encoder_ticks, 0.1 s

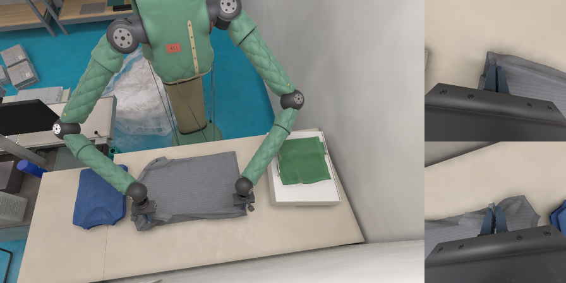R joints 28 54 -45 103 37 -70 53, 771 -421 149, 43 -9 -90, -22 -98 0, 5. L joints 57 27 -83 81 48 -65 49, 862 67 73, 29 -5 -95, -18 -98 0, 2. Torso joints 925. Base. Camera 1038 -134 1313, -44 12 -89, 32 95 -3
2370,2667,1531,3221,2465,1254,2651,5,2696,2359,1102,2971,2598,1308,2606,2,925,0,0,2048

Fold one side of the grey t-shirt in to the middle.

2380,2658,1530,3210,2469,1253,2639,4,2696,2359,1105,2966,2599,1307,2609,0,925,-5,5,2041
